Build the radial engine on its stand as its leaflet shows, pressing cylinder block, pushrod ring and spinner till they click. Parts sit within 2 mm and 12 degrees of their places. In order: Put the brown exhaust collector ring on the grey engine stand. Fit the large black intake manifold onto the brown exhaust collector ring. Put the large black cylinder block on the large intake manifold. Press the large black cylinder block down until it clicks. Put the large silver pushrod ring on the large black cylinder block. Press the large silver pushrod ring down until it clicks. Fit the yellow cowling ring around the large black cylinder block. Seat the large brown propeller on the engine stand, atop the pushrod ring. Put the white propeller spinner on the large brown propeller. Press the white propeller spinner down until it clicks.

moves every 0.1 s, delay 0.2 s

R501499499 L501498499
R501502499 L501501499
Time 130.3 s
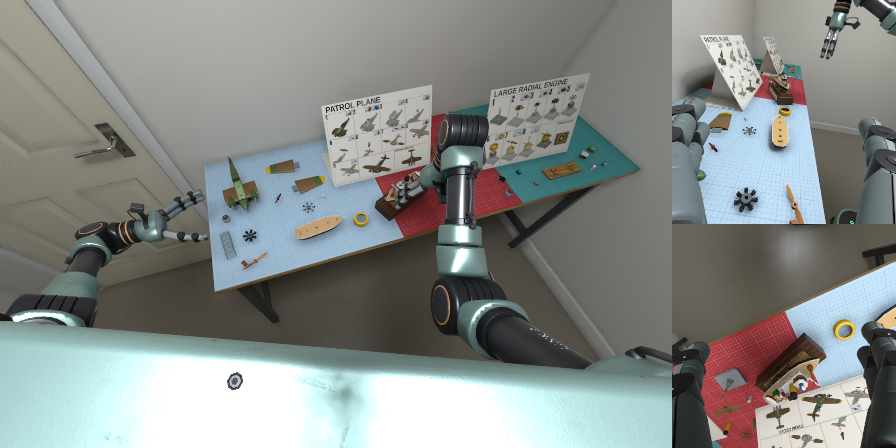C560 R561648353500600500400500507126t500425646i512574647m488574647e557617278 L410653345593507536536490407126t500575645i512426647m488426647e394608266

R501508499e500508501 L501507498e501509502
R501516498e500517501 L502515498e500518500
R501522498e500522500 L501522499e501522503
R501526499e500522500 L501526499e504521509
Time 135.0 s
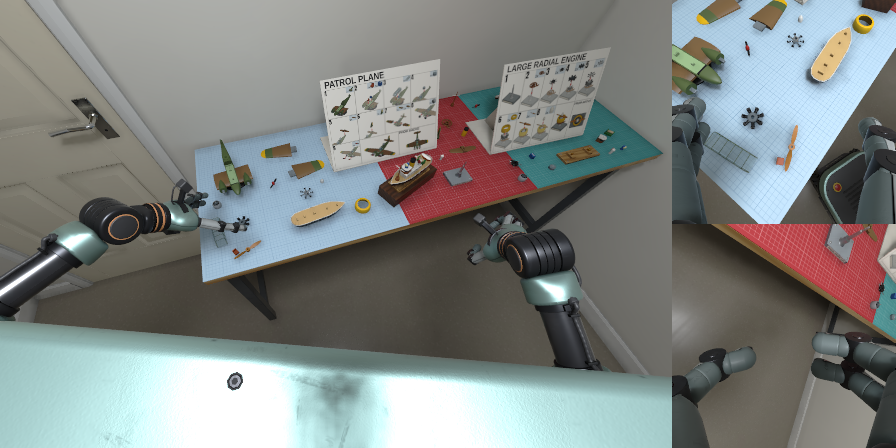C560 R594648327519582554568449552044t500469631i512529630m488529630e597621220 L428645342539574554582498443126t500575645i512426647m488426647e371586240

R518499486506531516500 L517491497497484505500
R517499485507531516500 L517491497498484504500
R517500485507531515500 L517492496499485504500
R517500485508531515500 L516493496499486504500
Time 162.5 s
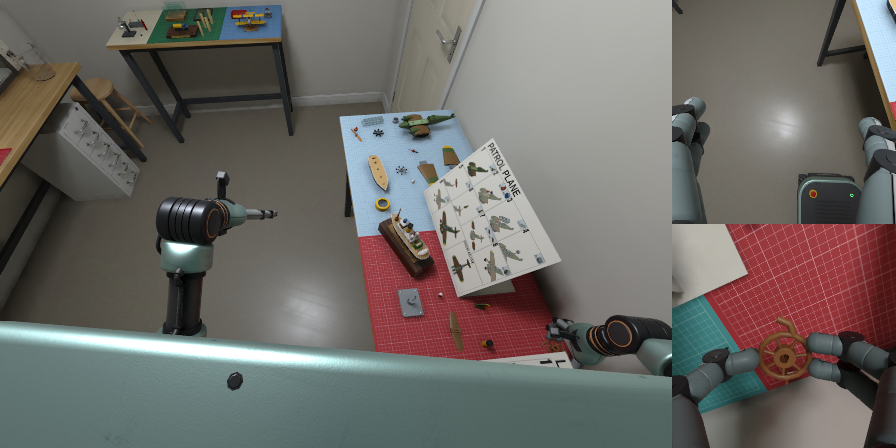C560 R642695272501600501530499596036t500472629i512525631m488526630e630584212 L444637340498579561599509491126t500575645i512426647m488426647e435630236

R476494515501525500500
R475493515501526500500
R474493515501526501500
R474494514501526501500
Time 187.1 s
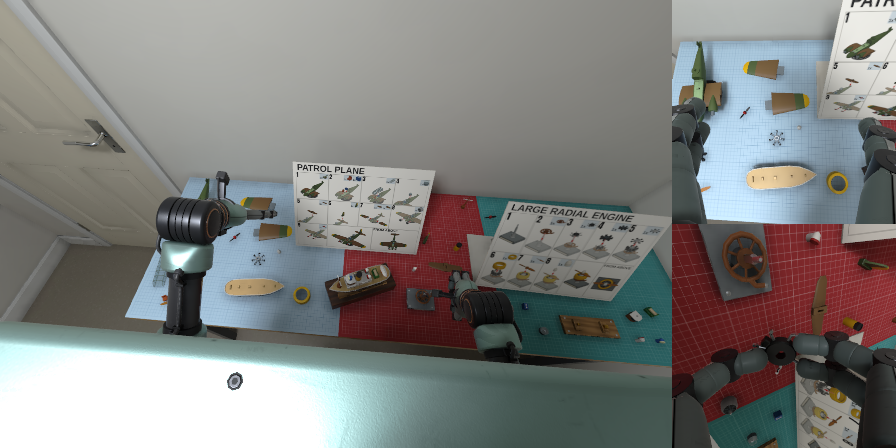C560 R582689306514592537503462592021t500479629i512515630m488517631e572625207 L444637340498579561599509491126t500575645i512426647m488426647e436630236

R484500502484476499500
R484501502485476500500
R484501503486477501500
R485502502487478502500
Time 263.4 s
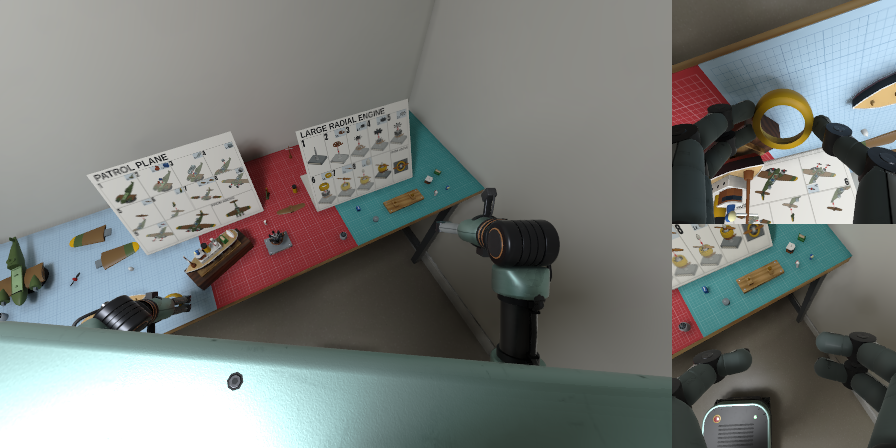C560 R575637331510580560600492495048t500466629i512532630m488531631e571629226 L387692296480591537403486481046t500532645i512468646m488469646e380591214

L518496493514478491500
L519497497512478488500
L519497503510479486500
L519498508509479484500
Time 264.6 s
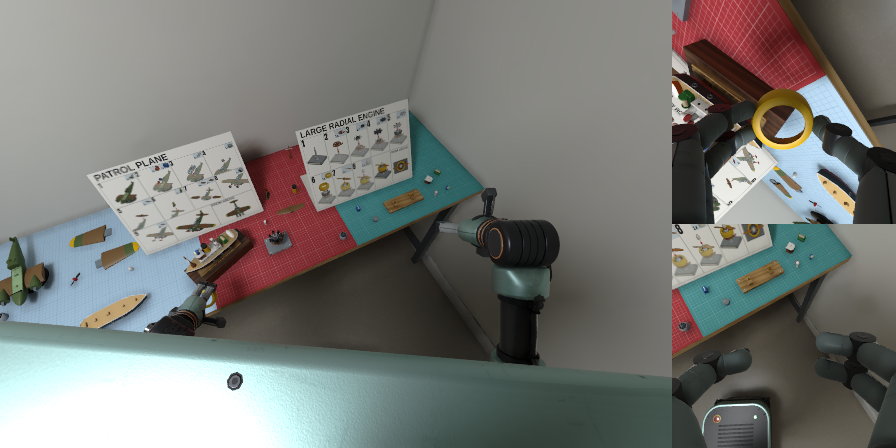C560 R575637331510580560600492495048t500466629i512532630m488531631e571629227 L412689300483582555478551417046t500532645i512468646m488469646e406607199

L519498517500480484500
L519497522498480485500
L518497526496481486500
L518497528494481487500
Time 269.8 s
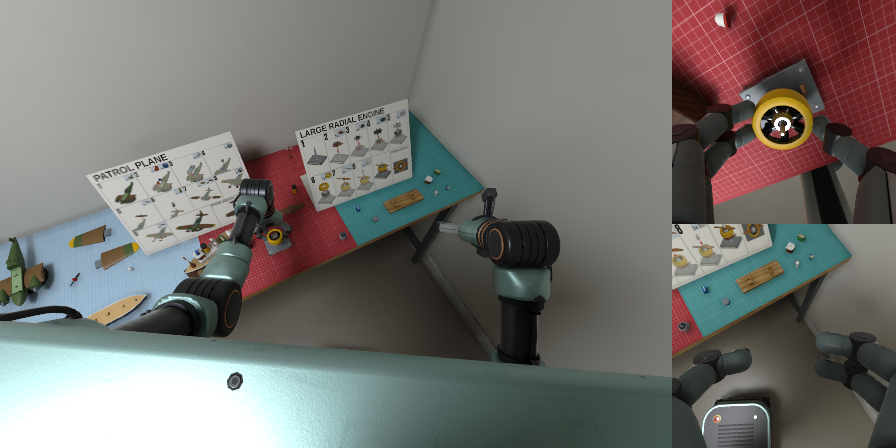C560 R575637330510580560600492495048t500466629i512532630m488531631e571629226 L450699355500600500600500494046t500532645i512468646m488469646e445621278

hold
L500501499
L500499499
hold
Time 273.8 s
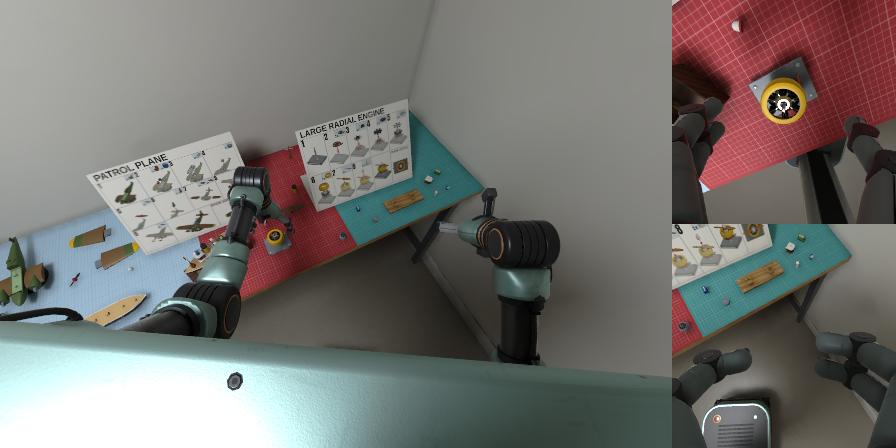C560 R575637330510580560600492495048t500466629i512532630m488531631e571629226 L450688356500600500600500494114t500567647i512435648m488435648e444622276

Lt500501499
Lt500496499i500505500m500504500
L499498496502499500500t500488500i500513500m500512500
L497498493505498500500t500489500
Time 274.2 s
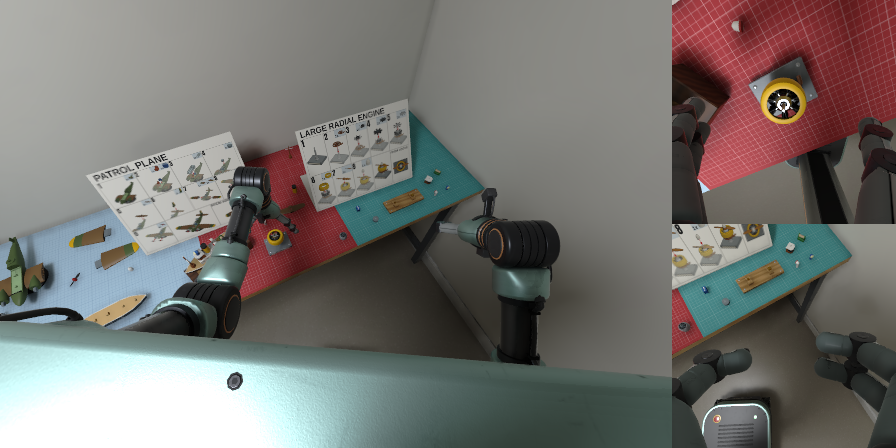C560 R575637330510580560600492495048t500466629i512532630m488531631e571629226 L450688356500600500600500494126t500575646i512425647m488426647e444622276

L494498489508496500500t500490499i500511499m500510499
L491498485512495500500t500493499i500511499m500510499
L489497481515493500500t500494500i500512500m500511500
L488497479517492500500t500494500i500513500m500512500
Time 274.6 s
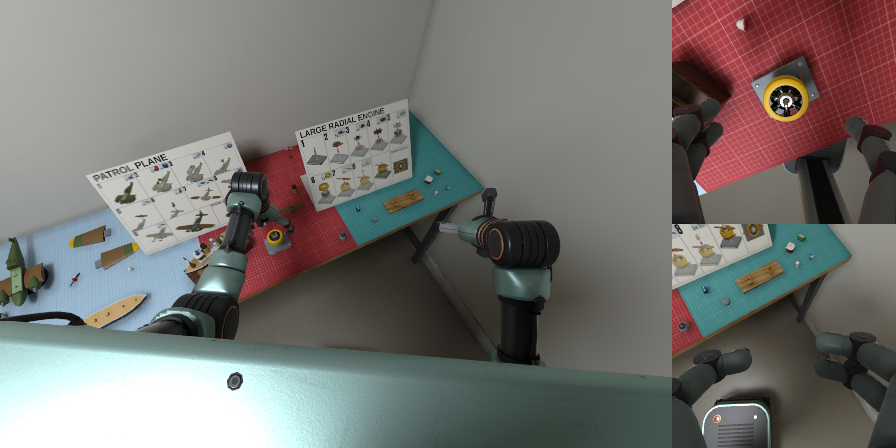C560 R575637330510580560600492495048t500466629i512532630m488531631e571629225 L448688353500600506600501497106t500563646i512439647m488439647e443625270

L487497477519492499500t500494500i500513495m500512497
L487497477519492498500t500492500i500512491m500512493
L486496476517491498500t500492500i500514485m500513487
L485497473515490498500t500491498i500512489m500513487
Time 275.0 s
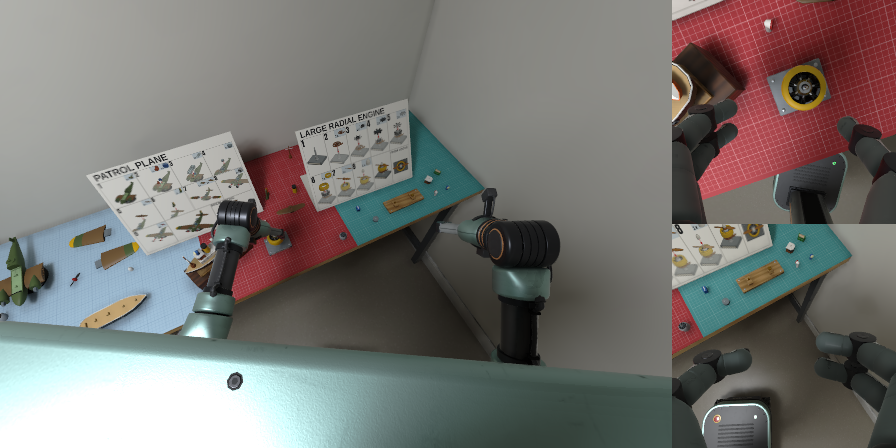C560 R575637330510580560600492495048t500466629i512532630m488531631e571629226 L444687346498595531600500508083t500555646i512455645m488453646e439630248

L484496471511490497500t500491494i500511493m500511491
L481495468508489497500t500490491i500509498m500510496
L479494466506487497500t500489487i500506499m500506499
L478495464504486497500t500489489m500505500
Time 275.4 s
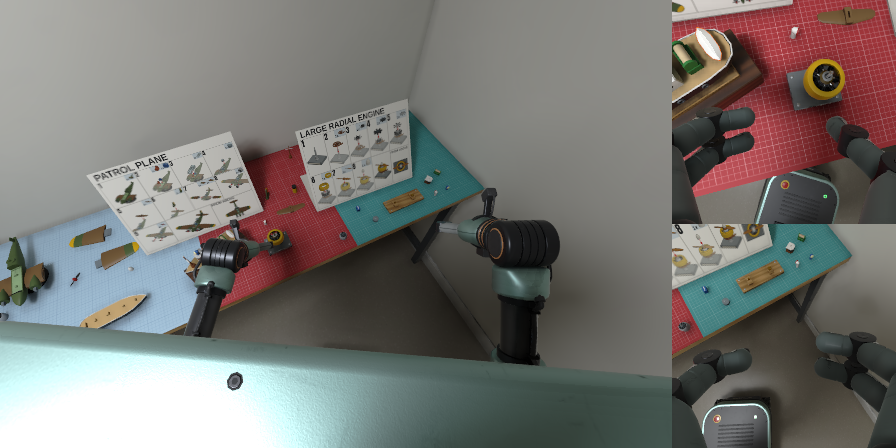C560 R575637330510580560600492495048t500466629i512532630m488531631e571629226 L437685335495587550598493521056t500544643i512471631m488470632e433628227

L478494464503486497500t500491493
L478494464502486498500t500493498
L481495468502487498500t500494500
L484496473502489499500t500500501i500503499m500503499
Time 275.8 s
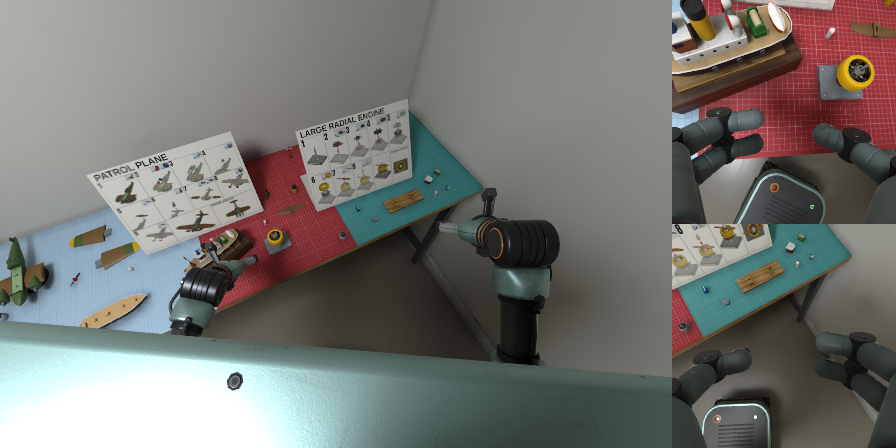C560 R575637331510580560600492495048t500466629i512532630m488531631e571629226 L428683321489583554591487539036t500530630i512477630m488477631e423622212

L489497481502492499500t500497500i500501500m500500499
L493498487501495500500
L496499494m500499500
L499499498500499500500
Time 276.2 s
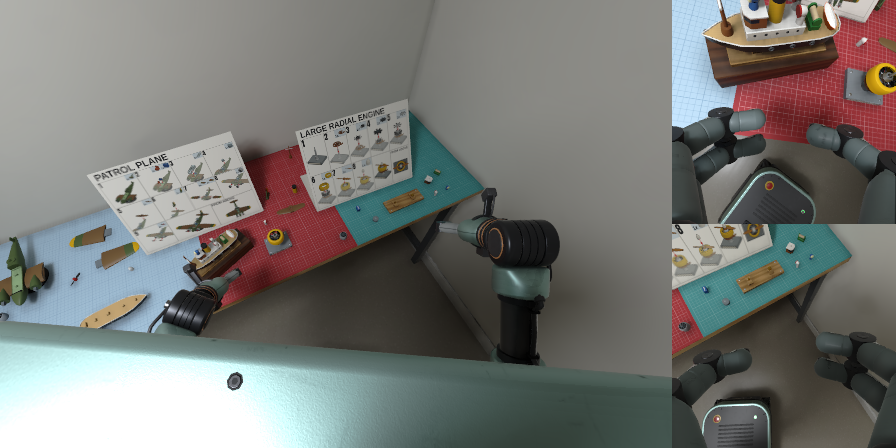C560 R575637331510580560600492495048t500466629i512532630m488531631e571629227 L421681310482582554583483553031t500526630i512478630m488479630e417614202

hold
hold
L500500499
B499506504
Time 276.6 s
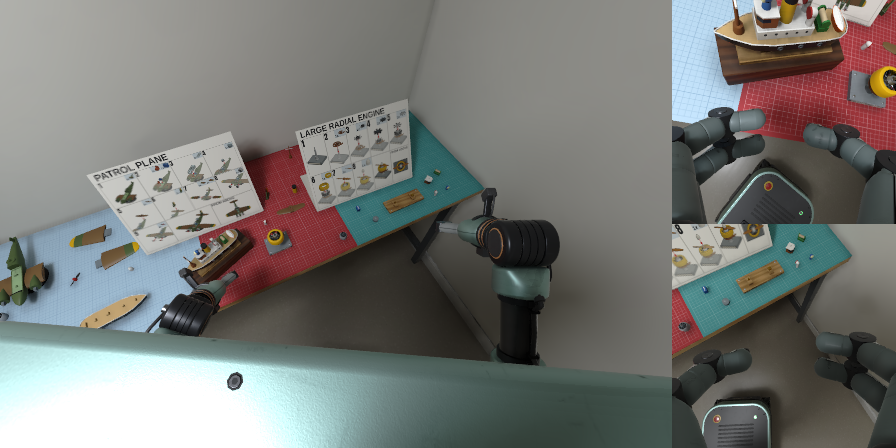C560 R575637331510580560600492495048t500466629i512532630m488531631e571629226 L420681308481582554582483554029t500524630i512478630m488478630e416613201

B496517512
B493529521
B490540529
B488549535
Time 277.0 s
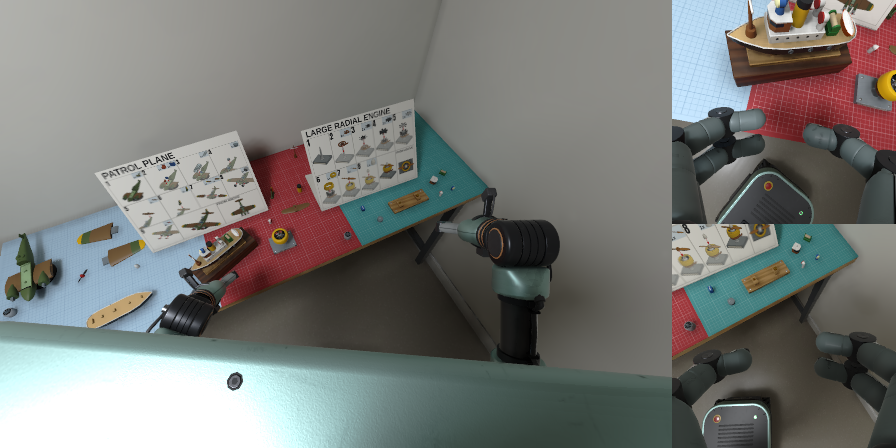C560 R574638330509580560600493495048t500466629i512532630m488531631e570629226 L419680308480582554582484555029t500524630i512478630m488478630e414613201

B486557540
B484561544
B483564547
B483563547
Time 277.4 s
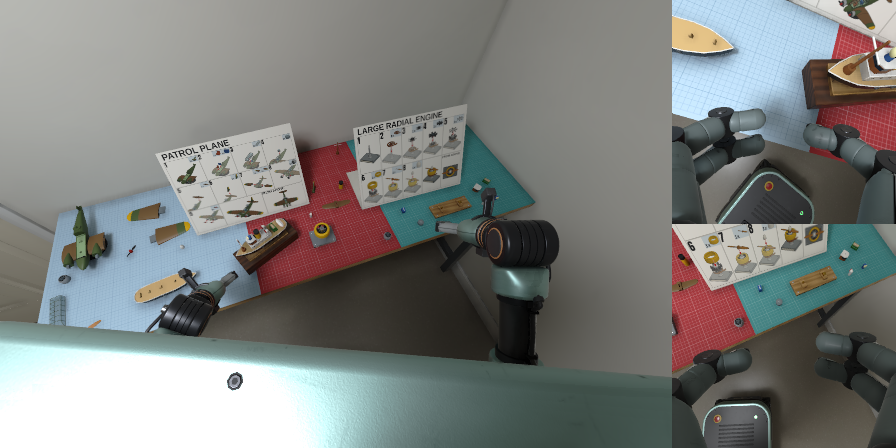C560 R575637330510580560600492495048t500466629i512532630m488531631e574629225 L420681308481582554582483554029t500524630i512478630m488478630e419613203

B484560545
B485557542
B488549536
B490542530
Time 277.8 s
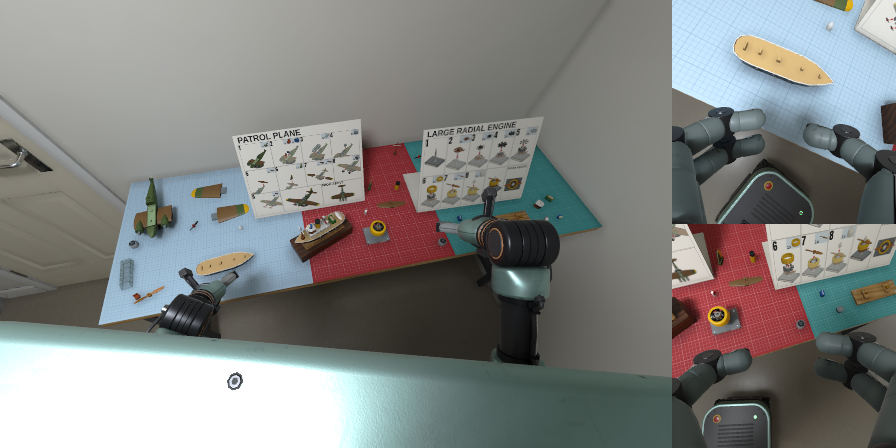C560 R575637330510580560600492495048t500466629i512532630m488531631e575629226 L421681308481582554582483554029t500524630i512478630m488478630e419613203

B492531523
B495519514
hold
hold
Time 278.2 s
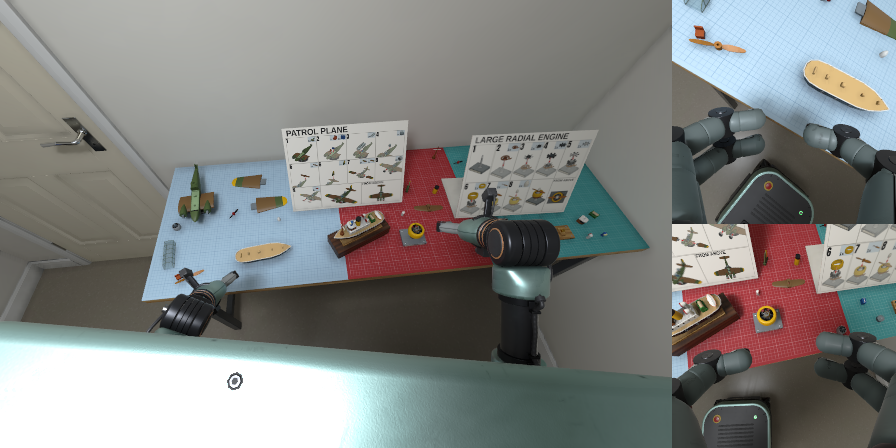C560 R576637331510580560599492494048t500466629i512532630m488531631e575629226 L422681308481582554582483554029t500524630i512478630m488478630e419613202

hold
hold
hold
hold
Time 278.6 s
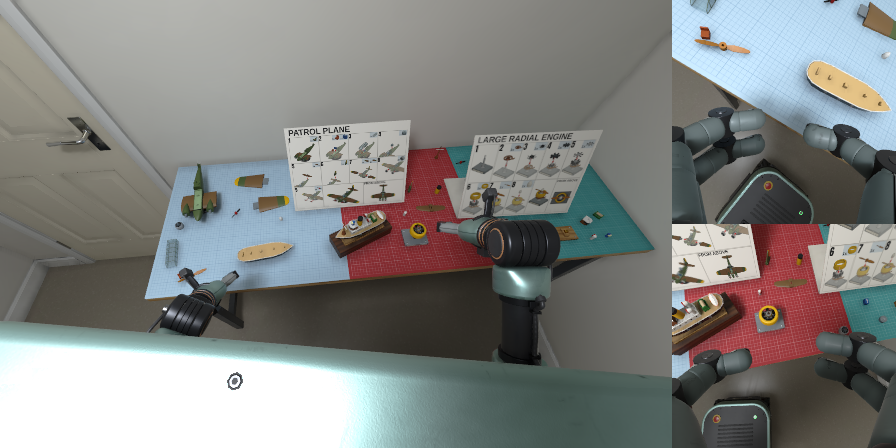C560 R574637330509580560600492495048t500466629i512532630m488531631e570629226 L420680308481582554582484555029t500524630i512478630m488478630e414613201

hold
hold
hold
L501499500
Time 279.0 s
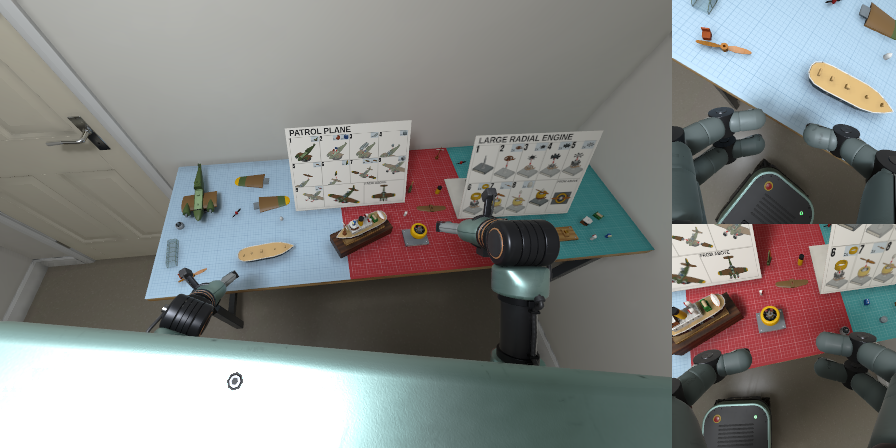C560 R575637331510580560600492495048t500466629i512532630m488531631e572629227 L421681308481582554582483554029t500524630i512478630m488478630e417613201

L497501501498503502500
L492504503496508505500
L486508506494514509500
L482510509492519512500
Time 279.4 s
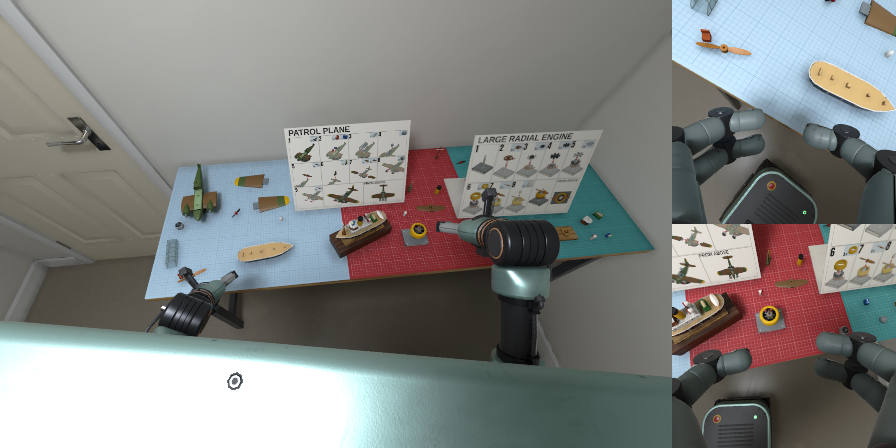C560 R575637331509580560600492495048t500466629i512532630m488531631e571629226 L419681309481583553584486552029t500524630i512478630m488478630e414613202

L478511511490523514500
L477511511488525515500
L476510511488527515500
L475507512488528514500
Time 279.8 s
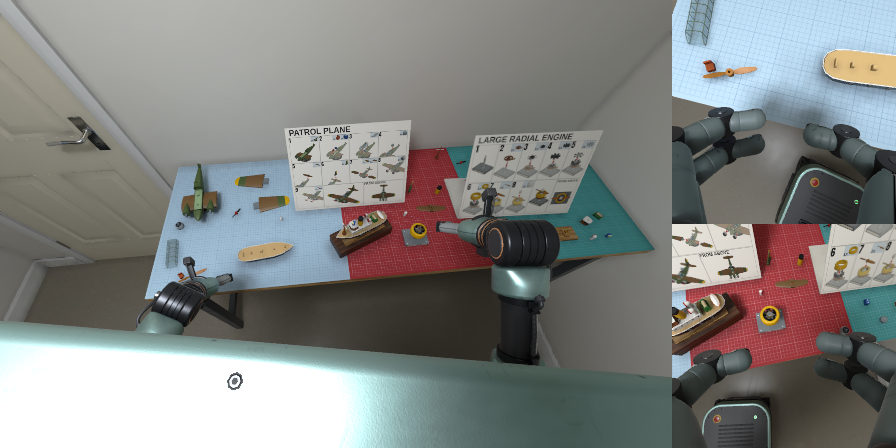C560 R575637331510580560600492495048t500466629i512532630m488531631e571629226 L411686312481586548596507526029t500524630i512478630m488478630e407614209

L475503511488527513500
L476502511487527512500
L477505511486527509500
L478509511485527506500
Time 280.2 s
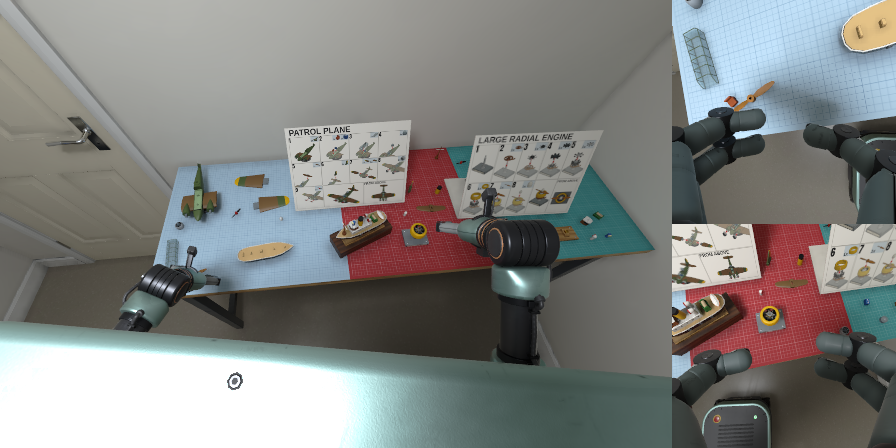C560 R575637331510580560600492495048t500466629i512532630m488531631e571629226 L399689318481590538593529477029t500524630i512478630m488478630e397612221

L478514511483526502500
L479518510482525500500
L479520510482525498500
L481522510483524496500
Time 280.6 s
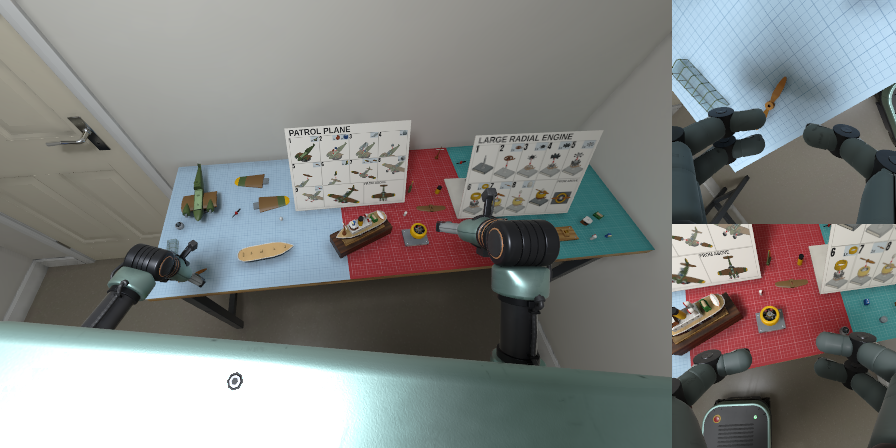C560 R575637331510580560600492495048t500466629i512532630m488531631e571629226 L391694322487596523578524442029t500524630i512478630m488478630e394612231

L485523508487520495500
L489523505490516496500
L493522501494510498500
L497520500497505499500
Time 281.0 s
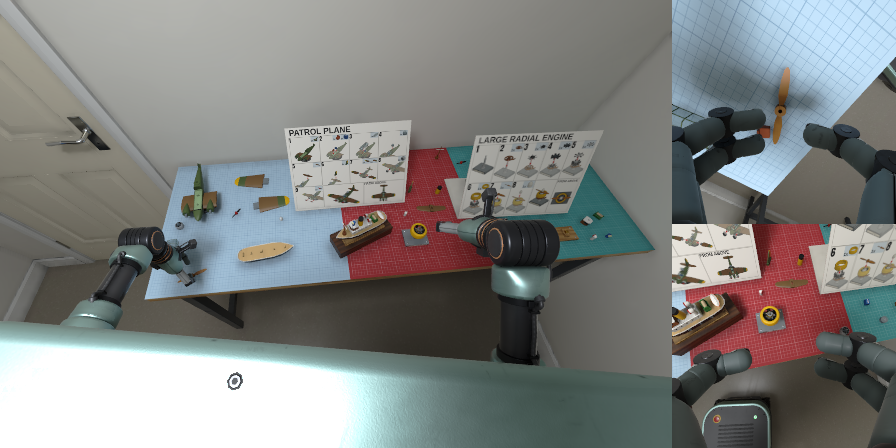C560 R575637330510580560600492495048t500466629i512532630m488531631e571629226 L384705325498600504556504418029t500524630i512478630m488478630e398616248

L500515499
L501509499
L500505499
L500501499
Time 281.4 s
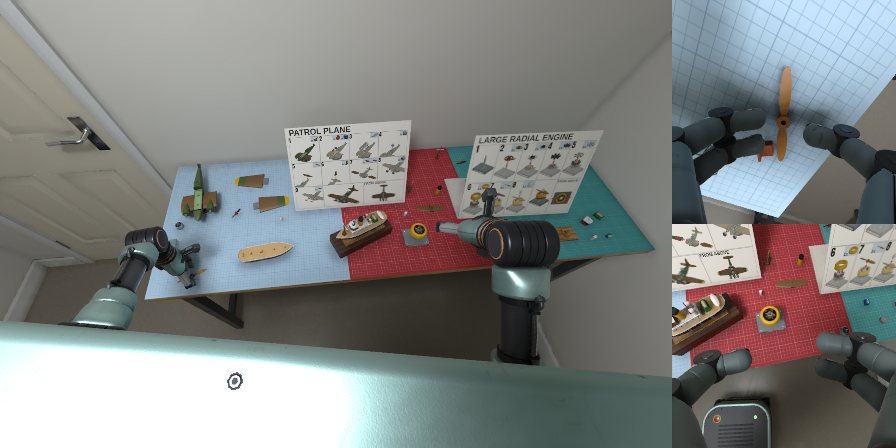C560 R575637330510580560600492495048t500466629i512532630m488531631e571629226 L382713326500600500551499414029t500524630i512478630m488478630e402617258

hold
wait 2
L500499499500501500500
L500500499
L500502499501501501500
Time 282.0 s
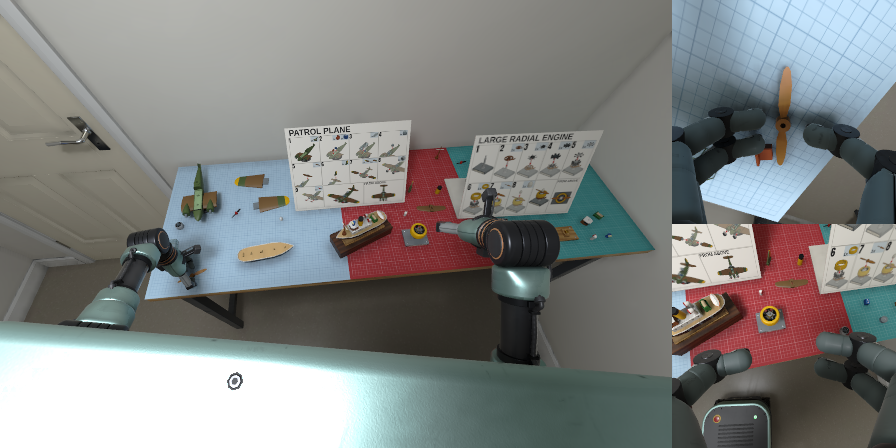C560 R575637330510580560600492495048t500466629i512532630m488531631e571629226 L382713326500600500551500414029t500524630i512478630m488478630e403618258

L500503499
L500503498500500500500
L501503499
L501503499
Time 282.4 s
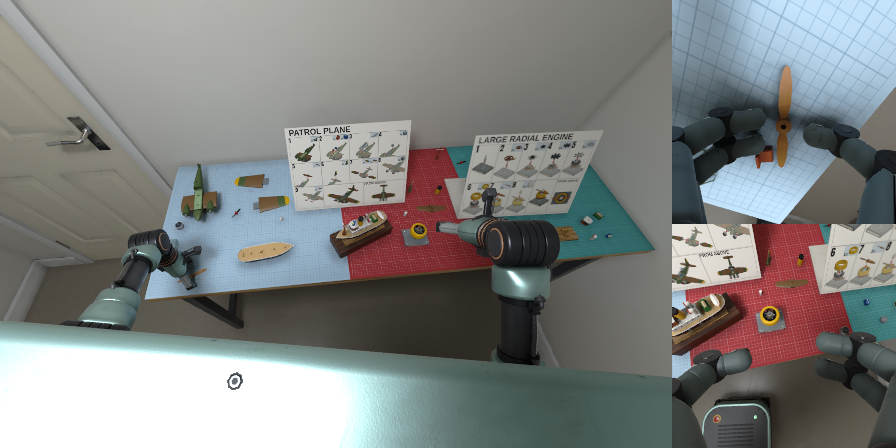C560 R575637330510580560600492495048t500466629i512532630m488531631e571629226 L382715325499600500549501413029t500524630i512478630m488478630e404618259

hold
L500501499
L500501499
L500501499
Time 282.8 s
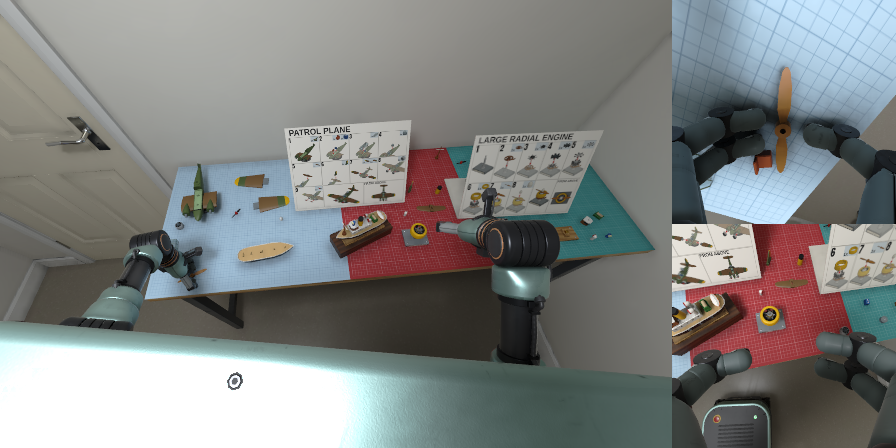C560 R575637330510580560600492495048t500466629i512532630m488531631e571629226 L382716325500600500550500413029t500524630i512478630m488478630e404618260

L500501500i500499500
L500499499
hold
hold
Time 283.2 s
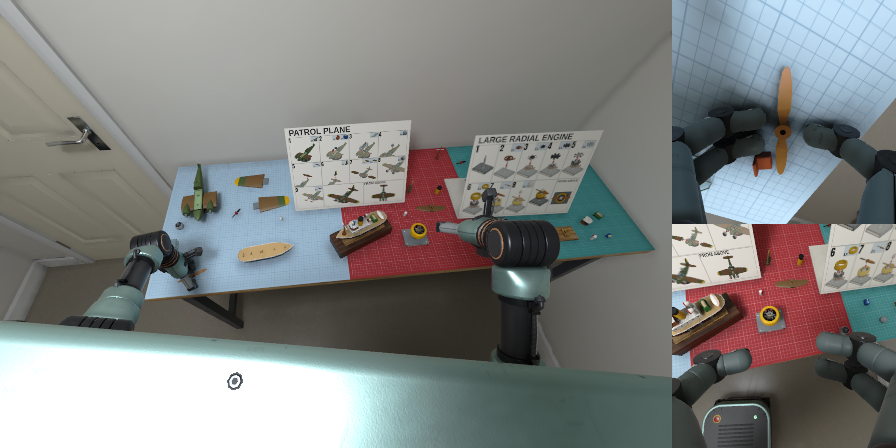C560 R575637330510580560600492495048t500466629i512532630m488531631e571629226 L382717326500600500550500413029t500524629i512478630m488478630e404618261

hold
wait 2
Lt500499500
L501499500t500495500i500505500m500504500
hold
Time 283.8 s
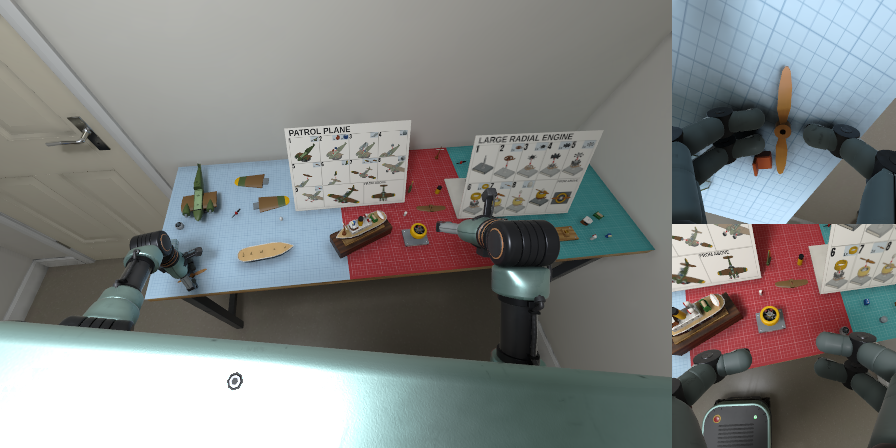C560 R575637330510580560600492495048t500466629i512532630m488531631e571629226 L382717325500600500550500413029t500524629i512477630m488478630e404618260

Lt500496500m500504500
Lt500497500i500505500m500504500
Li500505500m500504500
Lt500497500m500504500
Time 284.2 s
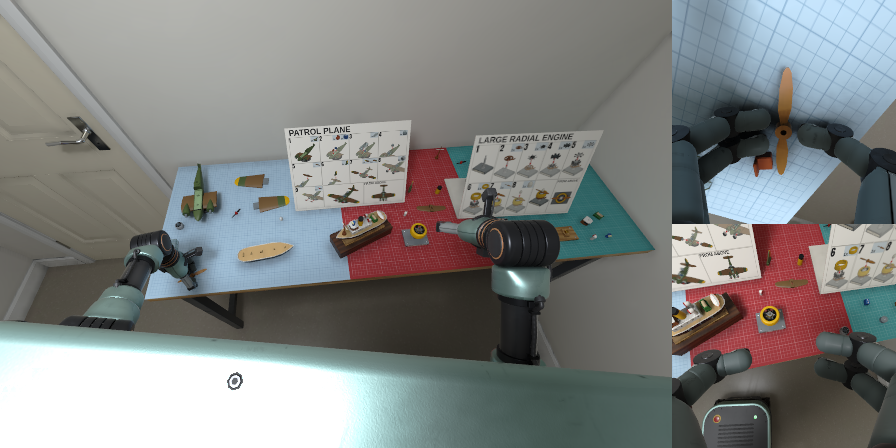C560 R575637330510580560600492495048t500466629i512532630m488531631e571629226 L382717326500600500550500413019t500519629i512483630m488482630e405618260

Lt500497500i500505500m500504500
Lt500496500i500505500m500504500
Lt500496500i500505500m500504500
Lt500496500i500505500m500504500
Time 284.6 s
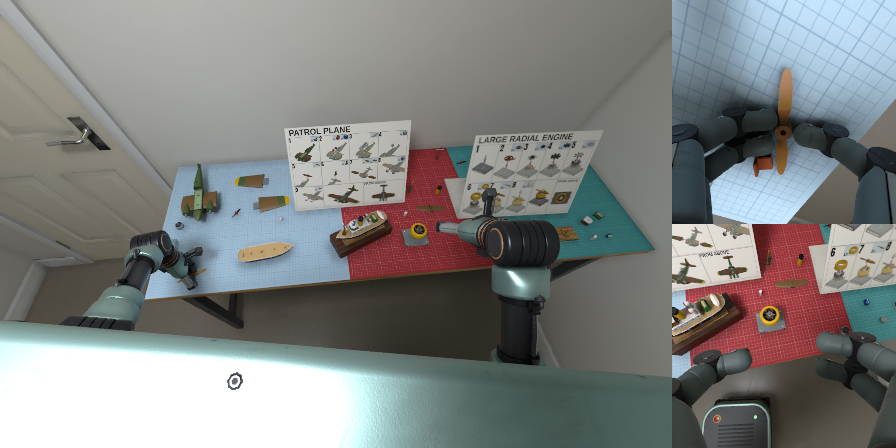C560 R575637330510580560600492495048t500466629i512532630m488531631e571629226 L382717326500600500550500413010t500515630i512488630m488487630e405618260

Lt500501500i500502500m500504500
L500500499t500500499i500500499m500501500
Lt500498498i500502498m500501499
Lt500496498
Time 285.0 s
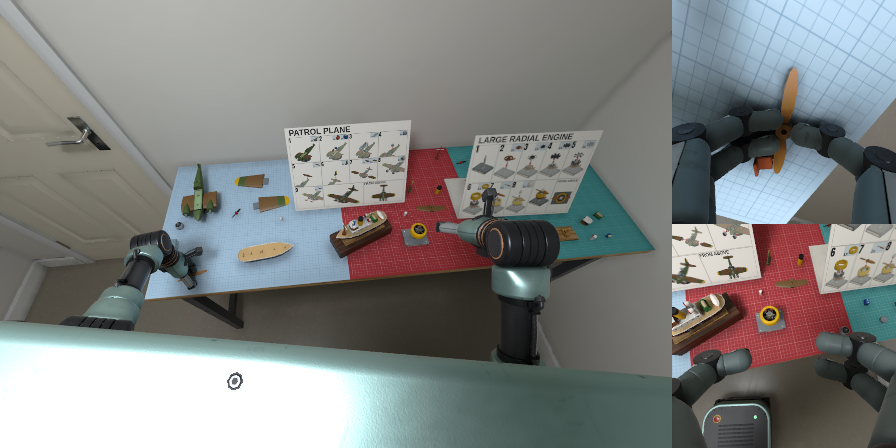C560 R575637330510580560600492495048t500466629i512532630m488531631e571629226 L382717326500600500550500413007t500514630i512491631m488490630e404618260

L500500499
Lm500501500
L501500499
hold
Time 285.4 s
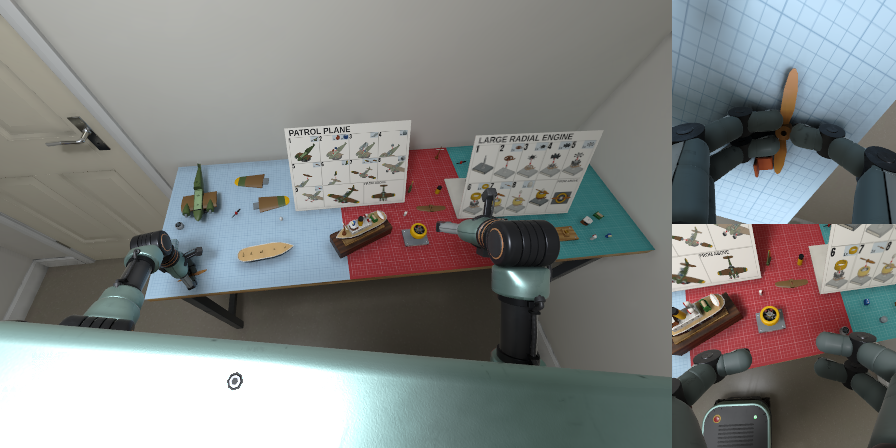C560 R575637330510580560600492495048t500466629i512532630m488531631e571629226 L382717326500600500550500413006t500513629i512491630m488490630e405618261

L500501499
hold
L501500499
hold
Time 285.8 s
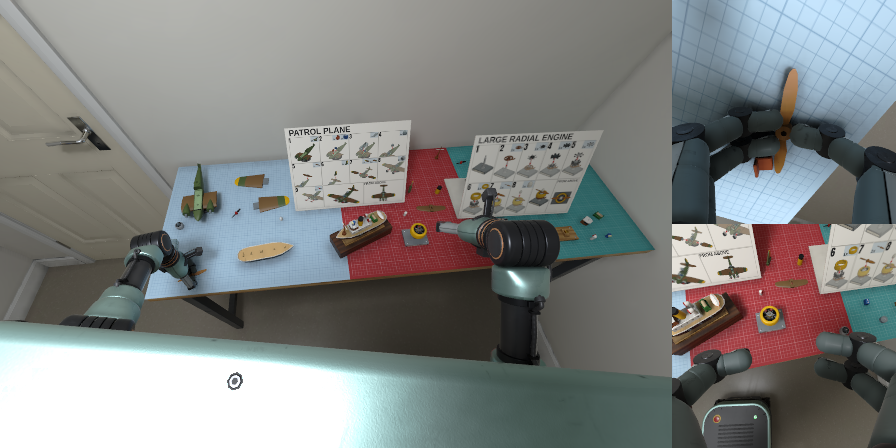C560 R575637330510580560600492495048t500466629i512532630m488531631e571629226 L382717326500600500550500413006t500513629i512491630m488490630e405618261

hold
L500499499
L500496499
L500491499
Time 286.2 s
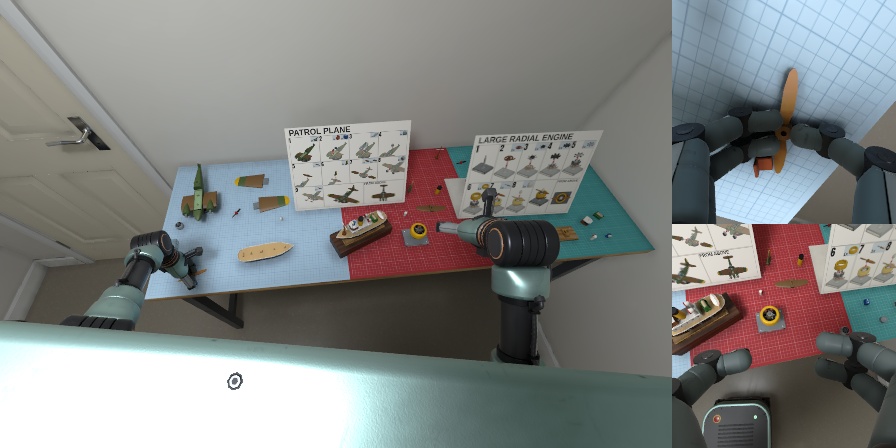C560 R575637330510580560600492495048t500466629i512532630m488531631e571629226 L382717326500600500550500413006t500513629i512491630m488490630e405618261

L501484499i500503500m500502499
L502475499502500501500m500503499
L505467500504499502500
L511462501509496503500
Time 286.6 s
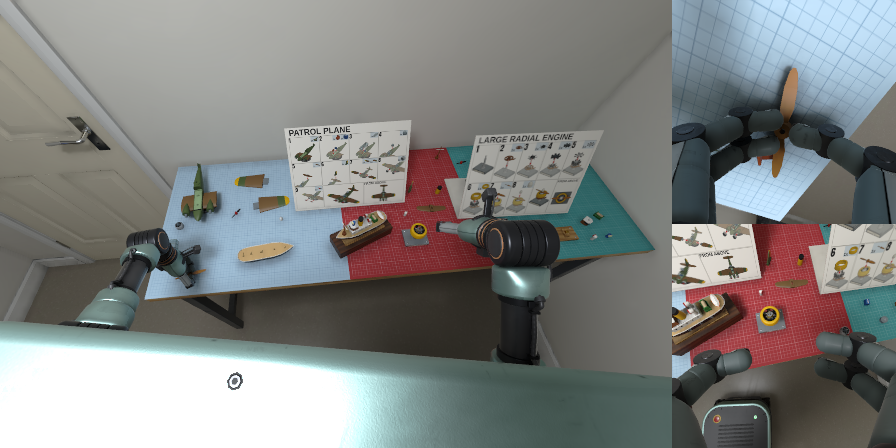C560 R575637330510580560600492495048t500466629i512532630m488531631e571629226 L382711326499600501550501413005t500513629i512491631m488490630e402617255

L518461502513494505500
L525460503517493506500
L530458506520492505500
L535456507521490503500
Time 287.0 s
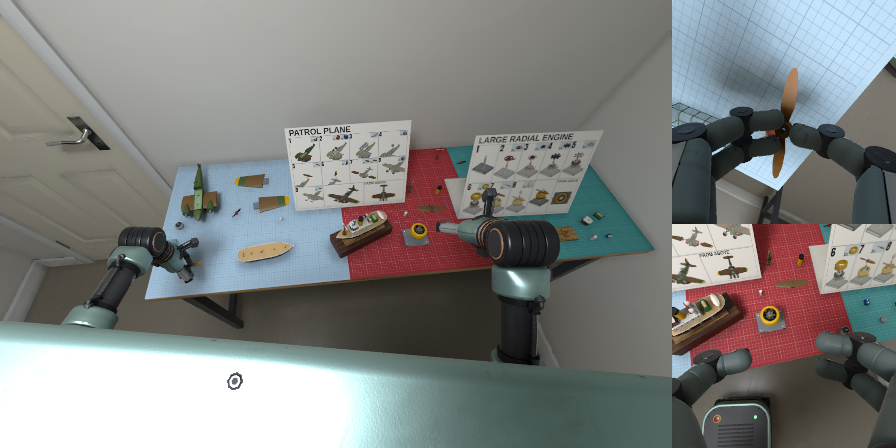C560 R575637330510580560600492495048t500466629i512532630m488531631e571629226 L387697327492599515554516418005t500513629i512492631m488490631e396615245

L537454508520490501500
L537454508518490499500
L535455508516491498500
L528463507513493498500
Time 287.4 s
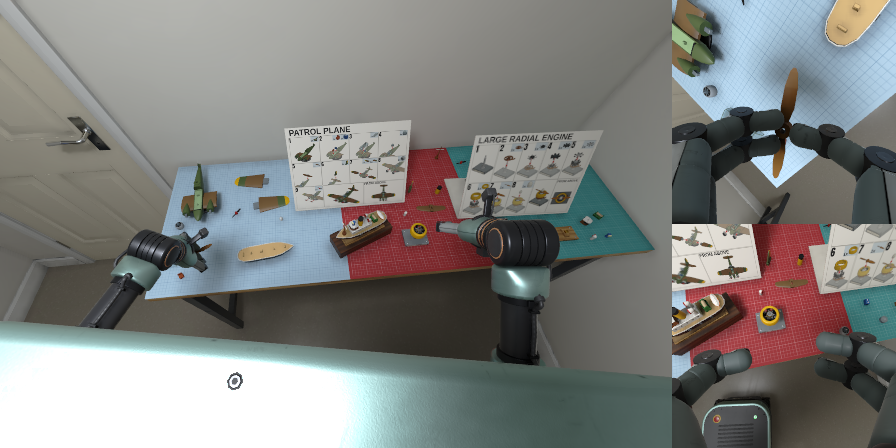C560 R575637331510580560600492495048t500466629i512532630m488531631e571629226 L402678331484590541563541434005t500513629i512492631m488490631e394613231

L519475504509495498500
L510487502505497499500
L504495500
hold
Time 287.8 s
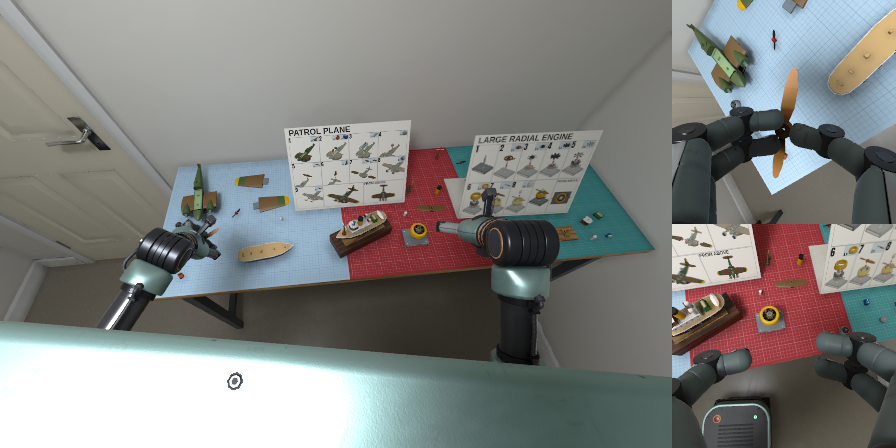C560 R575637331510580560600492495048t500466629i512532630m488531631e571629226 L412664334482582554570549449005t500513629i512492631m488490631e399615227

L500499499
hold
B501498495
B502494485
Lt500498500i500503498m500503498 B503489472
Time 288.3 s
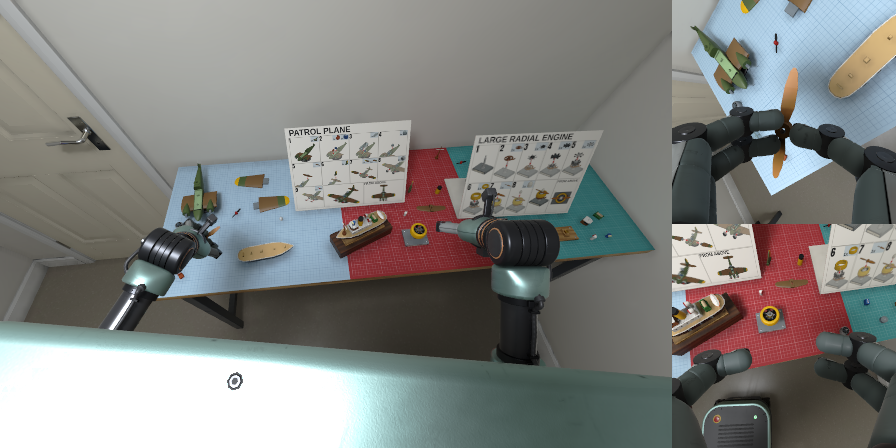C560 R575637331510580560600492495048t500466629i512532630m488531631e571629226 L412664334482582554571549449005t500513629i512492631m488490631e400616226

B504484461
B505480450
B506476441
B506474433
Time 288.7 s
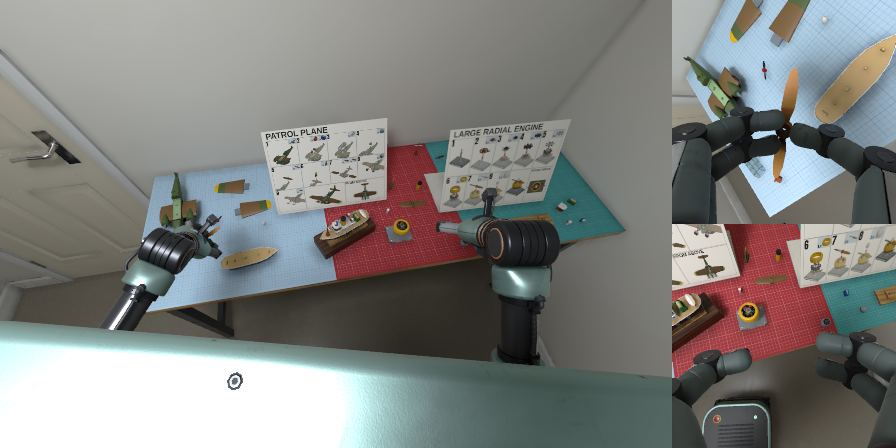C560 R575637331510580560600492494048t500466629i512532630m488531631e571629227 L413664334482582554571549449005t500513630i512492630m488490630e400616224

B507471428
B507470423
B507469422
B507469422
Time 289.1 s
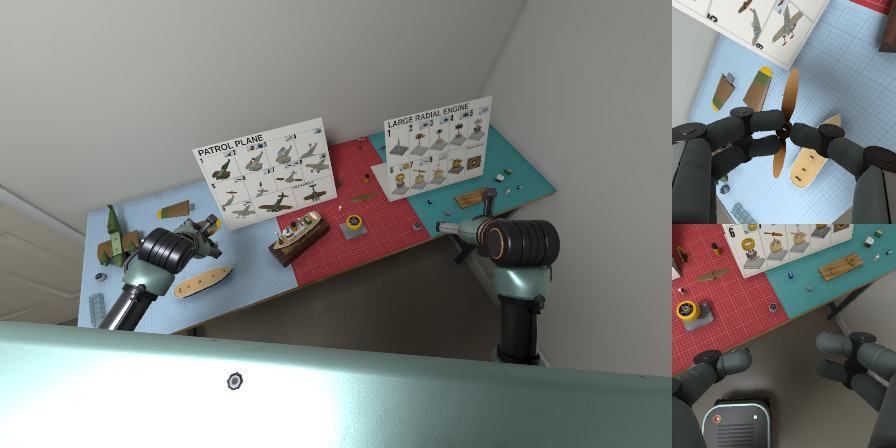C560 R575637330510580560600492495048t500466629i512532630m488531631e570629227 L412664334482582554571549449005t500513630i512492630m488490630e398616223

B507470424
B506472429
B506475436
B505478445
